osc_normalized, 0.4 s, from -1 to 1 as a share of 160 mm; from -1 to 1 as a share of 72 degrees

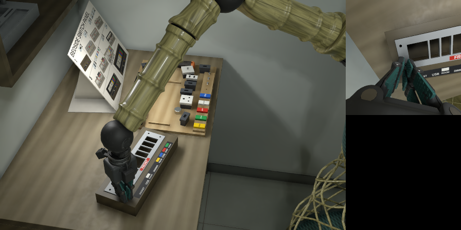R 885 -174 846, 0 1 -100, -96 -29 0, 8. Base. Camera 1051 650 1868, -28 -70 -65, -93 36 0

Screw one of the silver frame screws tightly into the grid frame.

[0.042, -0.006, 0.000, 0.001, 0.001, -0.667, 1.00, 0.000, 0.000, 0.000]
